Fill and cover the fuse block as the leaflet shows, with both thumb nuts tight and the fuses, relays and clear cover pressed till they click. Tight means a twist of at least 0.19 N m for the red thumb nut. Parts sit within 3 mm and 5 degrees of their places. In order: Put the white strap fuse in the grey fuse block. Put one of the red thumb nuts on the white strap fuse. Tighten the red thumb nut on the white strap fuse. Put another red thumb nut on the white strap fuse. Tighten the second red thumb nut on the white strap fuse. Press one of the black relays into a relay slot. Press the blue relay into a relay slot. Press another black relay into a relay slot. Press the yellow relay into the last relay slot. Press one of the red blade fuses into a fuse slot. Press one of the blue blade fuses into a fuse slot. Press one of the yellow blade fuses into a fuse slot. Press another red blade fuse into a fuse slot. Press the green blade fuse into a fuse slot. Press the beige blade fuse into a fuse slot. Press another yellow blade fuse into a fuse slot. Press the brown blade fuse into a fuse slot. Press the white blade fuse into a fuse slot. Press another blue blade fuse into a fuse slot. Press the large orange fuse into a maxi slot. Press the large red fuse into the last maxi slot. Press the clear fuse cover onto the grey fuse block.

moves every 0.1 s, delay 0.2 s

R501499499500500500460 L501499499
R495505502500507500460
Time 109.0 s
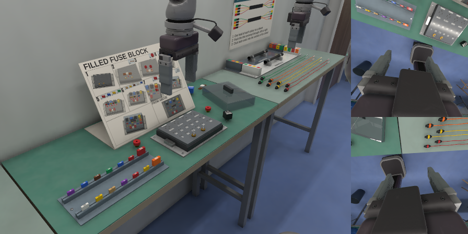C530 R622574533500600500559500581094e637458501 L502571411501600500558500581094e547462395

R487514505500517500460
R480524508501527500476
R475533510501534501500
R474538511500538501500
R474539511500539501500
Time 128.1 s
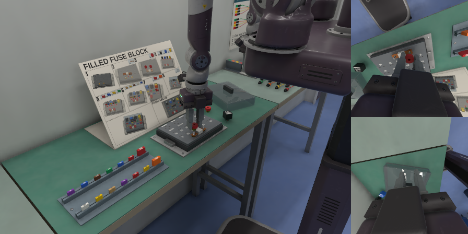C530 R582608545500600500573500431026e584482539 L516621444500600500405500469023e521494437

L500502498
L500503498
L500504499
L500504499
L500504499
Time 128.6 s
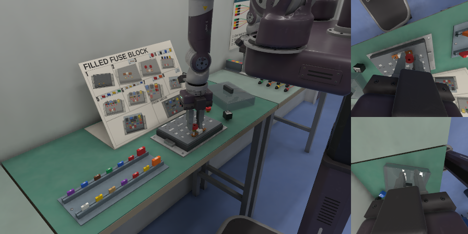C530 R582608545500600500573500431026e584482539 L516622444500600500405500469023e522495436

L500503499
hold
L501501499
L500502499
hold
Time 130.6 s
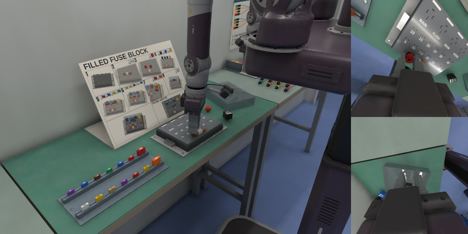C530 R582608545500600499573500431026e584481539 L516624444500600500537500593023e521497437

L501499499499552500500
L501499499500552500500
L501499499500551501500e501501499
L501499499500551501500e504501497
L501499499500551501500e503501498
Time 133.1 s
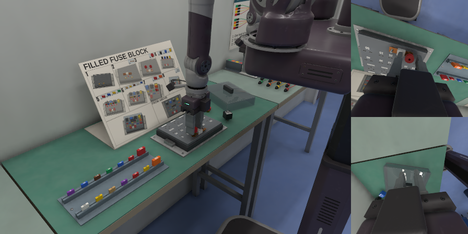C530 R582608545500600500573500431026e584481539 L516624444499600500441500420037e522497436

L500500499500477500500
L500500499501457500500
L500499499501448500500
L500499499500447499500
L501500498500448499500
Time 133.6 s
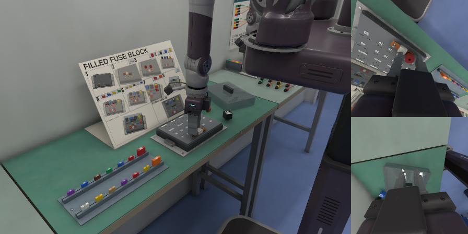C530 R582608545500600500573500431026e584482539 L515624444499600501482500402037e522498436

L500500499500447500500
L500499499500447500500
L501499499500448500500
L501500499500448500500
L500500499500447500500
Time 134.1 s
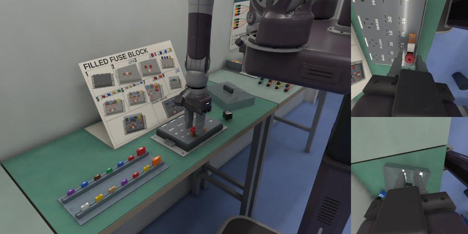C530 R582608545500600500573500431026e584482539 L515624444500600500568500426037e522497437

L500499499501447500500
L500499499501448500500
L500500498500448500500
L501500498500448499500
L501500499501448499500
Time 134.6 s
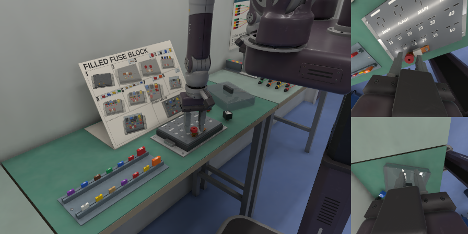C530 R582608545500600500573500431026e584482539 L515624444500600500598501520037e522498436

L500500499501447500500
L501500498500447500500
L501499498500448500500
L500499499500448500500
L500499500501448500500
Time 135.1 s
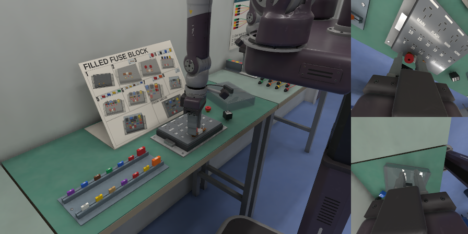C530 R582608545500600500573500431026e584482539 L516624444500600499524501597037e520498438

L500499499501448500500
L500499499501447500500
L500500499500447499500
L500500499500447499500
L500500499501448500500
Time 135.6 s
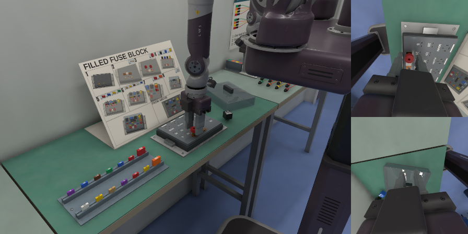C530 R582608545500600500573500431026e584482539 L516624444500600500429500571037e521498437

L501499499501448501500
L501499498500447500500
L500499499500451500500
L500500499500470500500
hold
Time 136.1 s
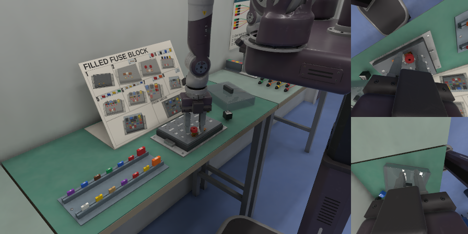C530 R582608545500600500573500431026e584481539 L516624444500600500403500476037e521498436

hold
L500499499500501500463
hold
hold
hold
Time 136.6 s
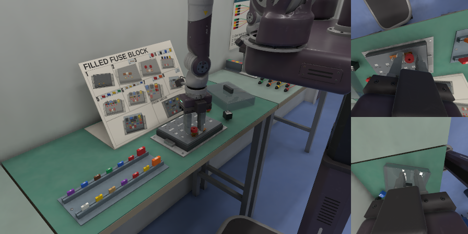C530 R582608545500600500573500431026e584482539 L515624444500600500408500460037e521498437

hold
hold
L501499499501503500500
L501499499500523500500
L501500499500544500500
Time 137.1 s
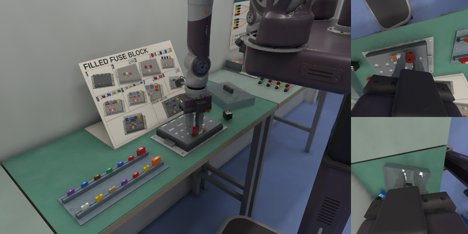C530 R582608545500600500573500431026e584482539 L515624444500600500408500460023e521498437

L501500499500552500500
L501500499500553500500
L500500499500553500500
L500500499500553500500
L500500499500553500500
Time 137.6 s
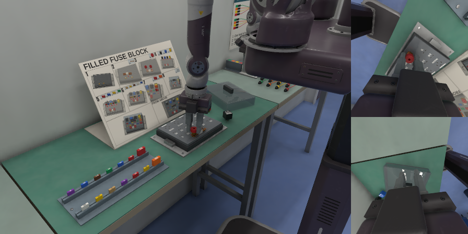C530 R582608545500600500573500431026e584481539 L516624444501600500406501535023e521498437

L500500499500553500500
L500500499500552500500
L500500499500553501500
L500500499500553501500
L500500499500552500500
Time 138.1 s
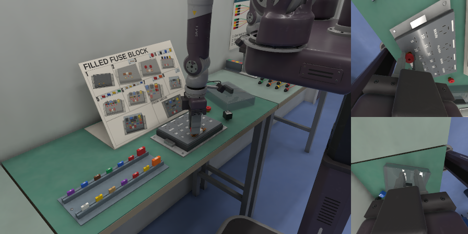C530 R582608545500600500573500431026e584482539 L516624444501600500492501600023e521498437

Re500500499 L500500499500552500500e489499513
Re500500498 L500500500500553500500e487499516
Re500500498 L500500500500553500500e494500509
L500500500500553501500
L500500500500553501500
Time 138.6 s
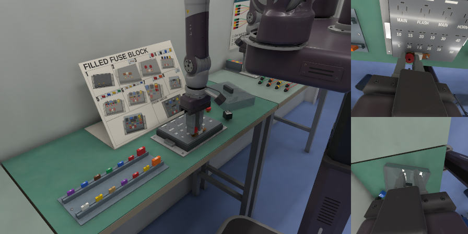C530 R582608545500600500573500431026e584482538 L516625444500600499581500559023e518497441

L500500500500553500500
L500500500500553501500
L500500500500553501500
L501500500500553500500
L501500500501552500500
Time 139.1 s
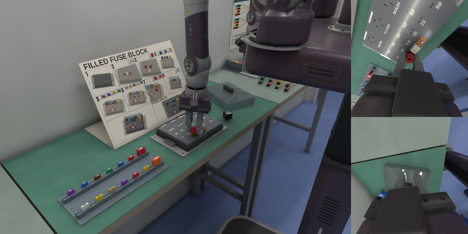C530 R582608545500600500573500431026e584482538 L515625444500600499592500460023e517497443

L501500500501552500500
L501500500500553501500
L501500500500553501500
L501500500500553500500
L501500500500553500500
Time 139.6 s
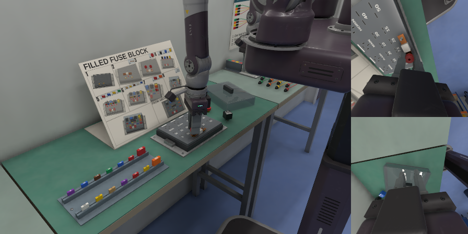C530 R582608545500600500573500431026e584482538 L515625444499600500513500401023e516497443

L501500499500549500500
L501500499500530500500
L501500499500510500500
hold
hold
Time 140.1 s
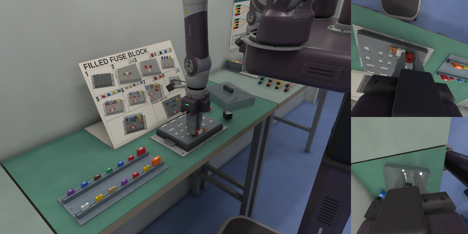C530 R582608545500600500573500431026e584482538 L515625444500600500439500420023e516497443

L501500499500499500514
hold
hold
hold
L500499499500488500500
L500499499501466500500
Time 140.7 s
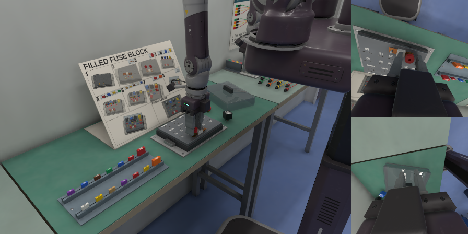C530 R582608545500600500573500431026e584482538 L515625444500600500439500421037e516498443

L500500499501451500500
L500500499500447500500
L500499499500446499500
L501499499501447500500
L501499498500447500500
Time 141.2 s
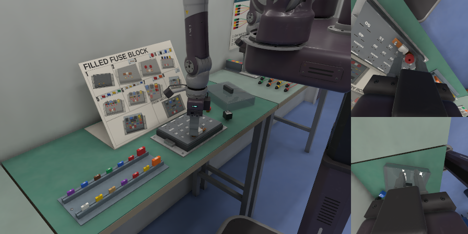C530 R582608545500600500573500431026e584482538 L515625444499600500490500401037e516498443

L500499498500447499500
L500499499501447500500
L500499499500447500500
L500500499500447499500
L500499499501447500500
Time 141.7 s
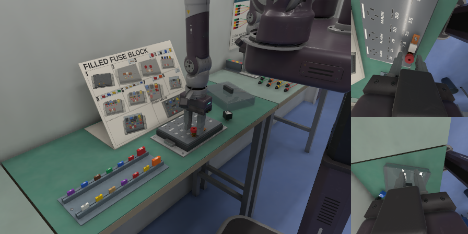C530 R582608545500600500573500431026e584482538 L515625444499600500586501449037e518497441

L501499499500447500500
L501499499500447499500
L500499499501447499500
L500499499501447500500
L501500498500447500500
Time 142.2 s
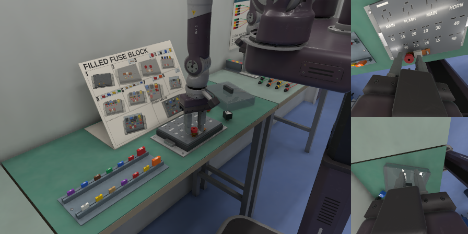C530 R582608545500600500573500431026e584482538 L516625444500600499593501538037e520498438

L500500499500447500500
L500499499500447500500
L500499499501448500500e501500497
L501499499501447500500e501501497
L500499499501448500500e500500498
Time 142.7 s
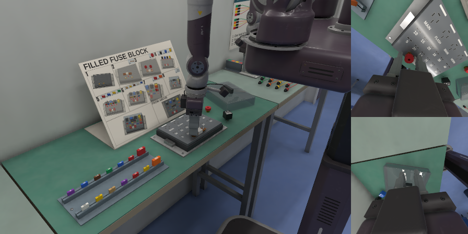C530 R582608545500600500573500431026e584482538 L516625444500600499505501600037e521498438

L500499499501448499500e500501499
L500500499500448499500e500501499
L500500499500447500500e501501500
L501499499500447500500e502500499
L501499499500447500500e502500498
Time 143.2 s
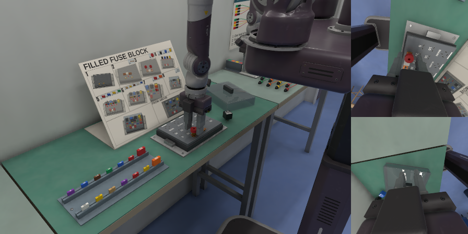C530 R582608545500600500573500431026e584482538 L516625444501600500417501556037e521498437

L500499499500447500500e501501499
L500499499500460500500e501500499
L500499499500482500500e474498531
Le473498531
Le476498529
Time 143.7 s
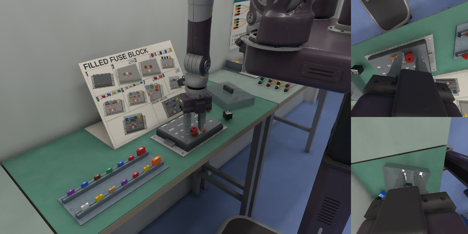C530 R582608545500600500573500431026e584482538 L516624444500600500405500469037e521498437

L501500498501499501463e477498527
Le477498527
Le477498527
Le477498527
L501500498501511501500e504501495
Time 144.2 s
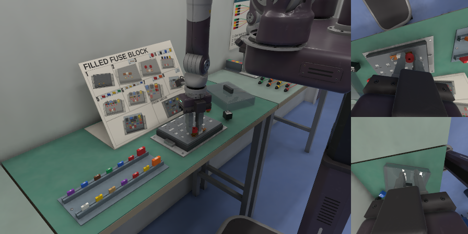C530 R582608545500600500573500431026e584482538 L515624444501600500407501462023e520498438

L501500498501533501500e503501495
L501500498500548500500e501501498
L501500498500553500500e500500500
L501500498500554500500e500501500
L500500498500554500500e500501500
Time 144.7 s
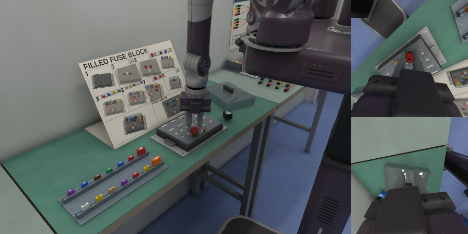C530 R582608545500600500573500431026e584481538 L516624444501600501401500514023e521498437

L500500498500553500500e500501500
L500500498500553501500e500501500
L500500499500552501500e501501500
L500500499500553501500e500501501
L499500499500553500500e500501501
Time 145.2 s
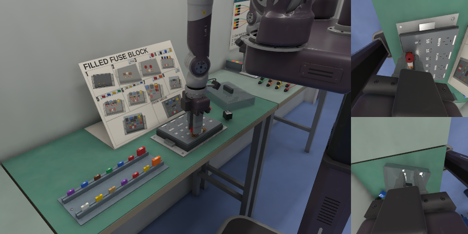C530 R582608545500600500573500431026e584482538 L516624444501600500462500593023e521498437

L499500499500553500500e500501501
L499500499500552501500e500501502
L499500500500552501500e498500505
L499500500500553501500
L500500500500552501500
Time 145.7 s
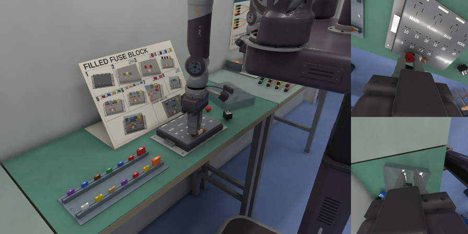C530 R582608545500600500573500431026e584482538 L516625444501600499560500580023e521498437

L500500500500552501500
L500500500500552501500
L500500501500552501500
L500500501500552501500
L501500501500553501500
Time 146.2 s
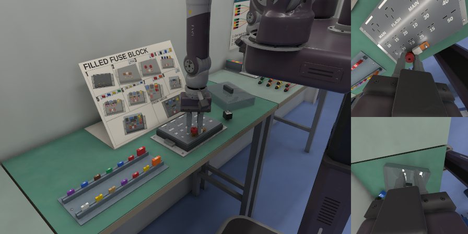C530 R582608545500600500573500431026e584482538 L515625443500600499600500491023e519498439

L501500501500553501500
L501500501501553500500
L501500500501553500500
L501500500500552500500
L502500500500552500500
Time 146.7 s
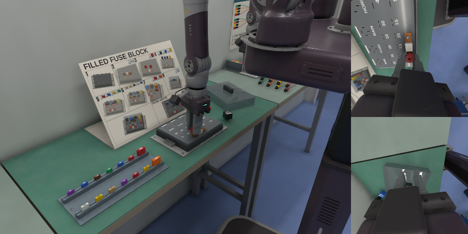C530 R582608545500600500573500431026e584482538 L515625444500600500544500410023e516497443

L502500500500553500500
L502500500500553500500
L502500499500540500500
L502500499500519500500
hold
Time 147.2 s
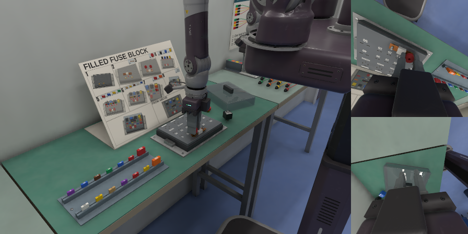C530 R582608545500600500573500431026e584482538 L515625444500600500448500414023e517497442

hold
L501499499500500500500
hold
hold
hold
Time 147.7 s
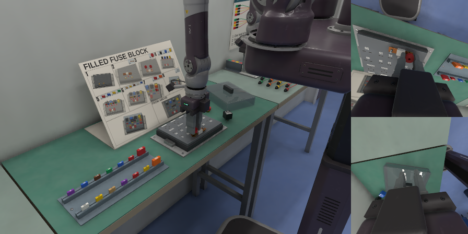C530 R582608545500600500573500431026e584482538 L515625444500600500440500420023e517497442

L500499499500500500500
hold
hold
hold
L501499499500500500514
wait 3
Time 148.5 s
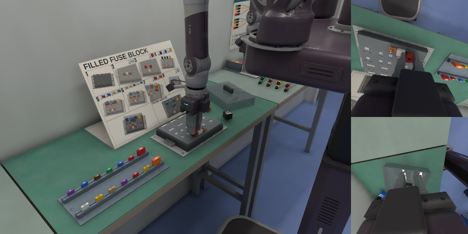C530 R582608545500600500573500431026e584482538 L515625444500600500439500421028e517497442

L500500499500499500500
L500500499501483500500
L501500498501461500500
L501500498500450500500
L500500499500447500500
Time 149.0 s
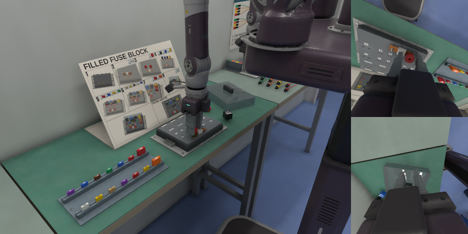C530 R582608545500600500573500431026e584482538 L515625444500600501456500410037e517497442

L500499499500447500500
L501499499500447500500
L501500499501447500500e502500498
L500500499501446500500
L500499499500447499500
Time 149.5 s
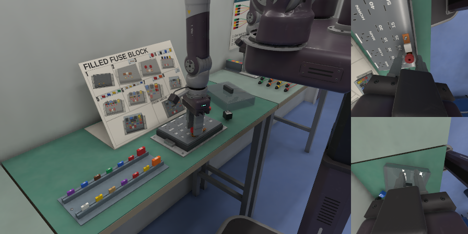C530 R582608545500600500573500431026e584482538 L516625444499600500553500415037e518498441

L500499499500447499500
L501499498500447500500
L501499498500447500500
L500499499501447500500
L500500499501447500500
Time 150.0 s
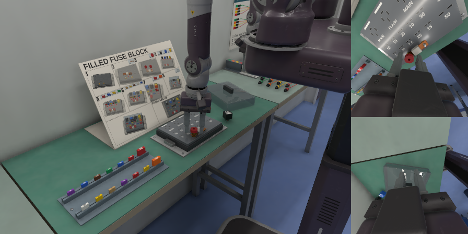C530 R582608545500600500573500431026e584482538 L516625444499600499600501502037e520498439

L500500499501448500500
L500499499500448499500
L500499499500447499500
L501500499500448500500
L501500499501447500500
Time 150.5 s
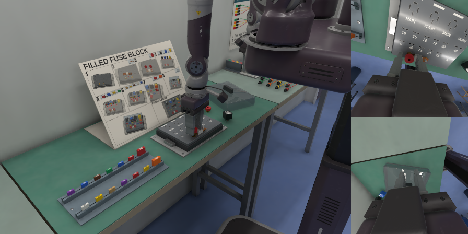C530 R582608545500600500573500431026e584482538 L515625444500600499558501581037e521498438

L500499499501447500500
L500499499501448500500
L500499499500448500500
L500499499500447500500
L500500499501447500500
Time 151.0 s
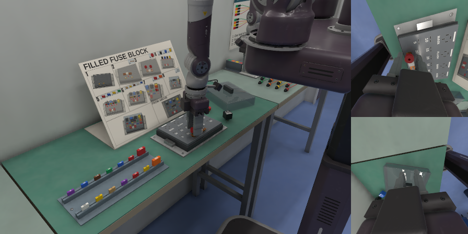C530 R582608545500600500573500431026e584482538 L516625444500600500461500592037e521498437

L500500499501448500500
L501499499500448500500
L501499498500448500500
L500499499501447500500
L500499499501462500500
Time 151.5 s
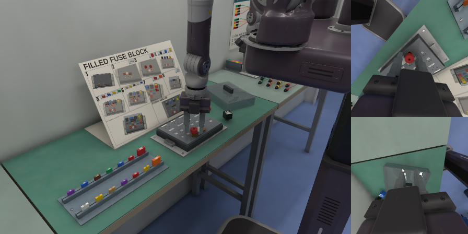C530 R582608545500600500573500431026e584482538 L516625444500600500400500504037e521498437

L500500499500484500500
hold
L501499499500500500463
hold
hold
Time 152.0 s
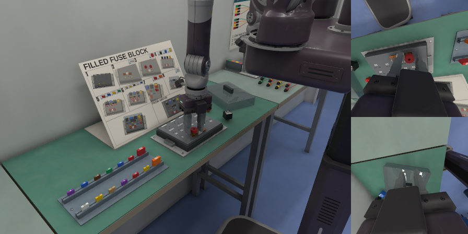C530 R582608545500600500573500431026e584482538 L515625444500600500409500459037e521498436

hold
L501500499500501500500
L501500499500515500500
L501500499500537500500
L501500499500550500500
L501500499500552500500
